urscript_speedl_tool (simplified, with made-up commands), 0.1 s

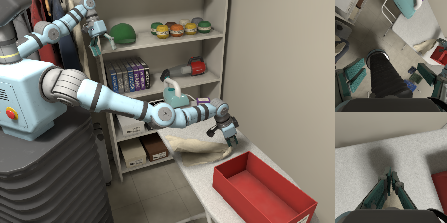R 268 697 871, 38 91 17, 23 9 -97, 2. L -318 388 1230, 28 94 -21, 80 -35 -48, 120. Camera 1624, -1 52 86, 100 3 0

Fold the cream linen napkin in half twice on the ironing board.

right: speedl(in_tool([0.031, -0.029, 0.049, 0.01, 0.34, -0.22]), a=5)
right: rq_move(250)
left: speedl(in_tool([0.000, 0.000, 0.000, 0.00, 0.00, 0.00]), a=5)
left: rq_move(0)
